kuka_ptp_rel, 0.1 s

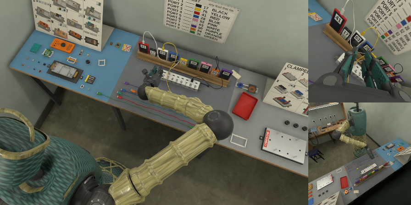R joints 105 29 49 116 11 62 90, 815 -35 1000, 88 15 -45, 36 -83 42, 23. Torso joints 745. Base. Camera 183 -372 2242, 33 19 -93, 51 -86 0

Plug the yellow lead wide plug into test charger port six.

PTP_REL {A1 2.86, A2 0.29, A3 -2.85, A4 -0.35, A5 4.31, A6 -4.66, A7 -5.26}
